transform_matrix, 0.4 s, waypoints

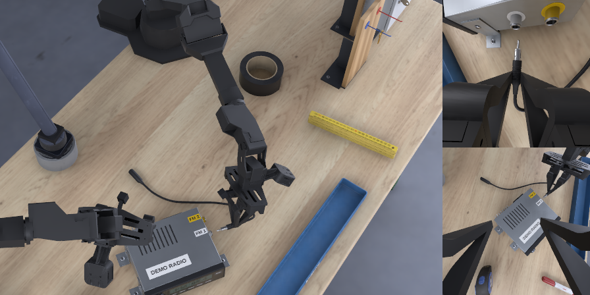R 322 -182 213, 7 54 -84, 98 11 16, 66. L 479 -4 41, 6 -42 -91, -67 66 -35, 10. Camera 708 -735 1481, -20 52 -83, 91 41 4
right matrix: -0.175 0.982 0.075 0.322 0.832 0.107 0.545 -0.182 0.527 0.157 -0.835 0.213; gripper: 0.066
left matrix: -0.739 -0.672 0.057 0.479 -0.628 0.655 -0.420 -0.004 0.244 -0.346 -0.906 0.041; gripper: 0.010

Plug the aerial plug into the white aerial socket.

right matrix: -0.174 0.982 0.075 0.322 0.832 0.106 0.544 -0.182 0.527 0.157 -0.835 0.213
left matrix: -0.734 -0.676 0.058 0.479 -0.632 0.650 -0.421 -0.004 0.248 -0.346 -0.905 0.042; gripper: 0.000
